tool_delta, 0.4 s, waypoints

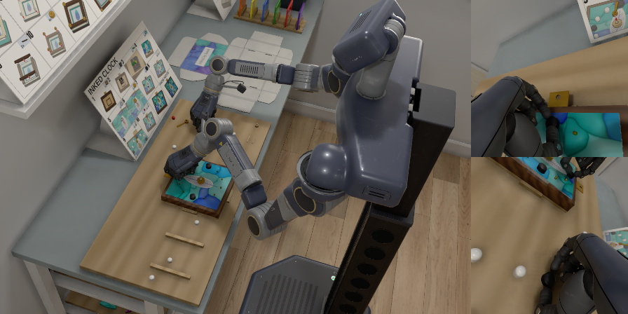R -25 1311 1317, 0 100 0, -47 0 -88, 16, tips 17 25 107, 17 69 108, 6 44 74, -10 40 66, -21 39 59. L -97 1274 1066, 0 100 0, 98 0 21, 6, tips 18 -32 107, 18 -60 108, 6 -45 63, -10 -43 56, -22 -42 51. Base. Camera 1330, 5 74 67, 100 -6 0

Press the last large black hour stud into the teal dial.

R500500500500500500490t500505500i501490500m500500500r500500500l500500500 L499500508500500500494t500490494i502511494m500500500r500500501l500500500 B500500500
